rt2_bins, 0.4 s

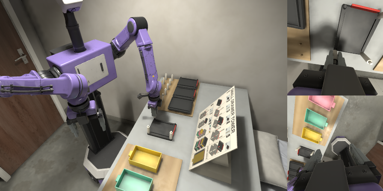R 474 -268 327, 0 0 -100, -58 -82 0, 94. L 453 159 70, 0 0 -100, 33 -94 0, 16. Base. Camera 941 -434 821, -55 57 -62, 75 65 -7

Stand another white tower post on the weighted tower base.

0 128 128 128 128 128 128 0 128 128 128 128 128 128 255 128 128 128
